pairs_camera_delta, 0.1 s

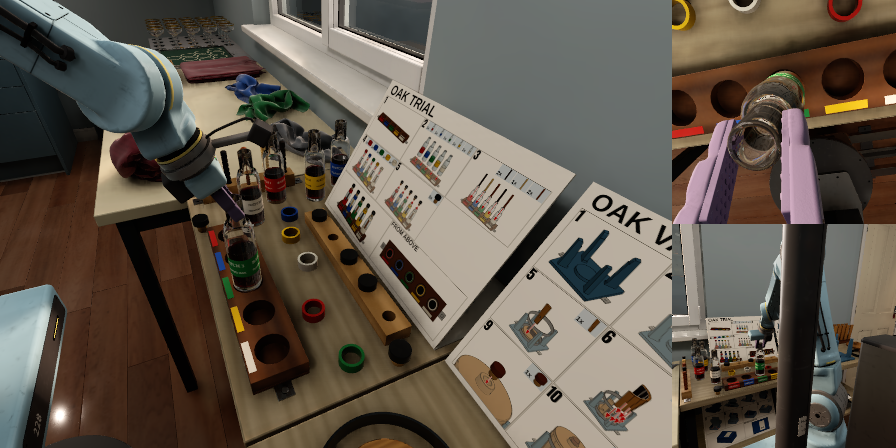R -142 -19 517, 37 63 68, 42 54 -73, 25. Base. Camera 477, 1 -80 -60

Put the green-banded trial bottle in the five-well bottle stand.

position x=-1 y=+4 z=+3 rotation rx=+0.1 ry=+0.0 rz=+0.0 grip=-25 | base forward=+0 left=+0 turn_left=+0.0
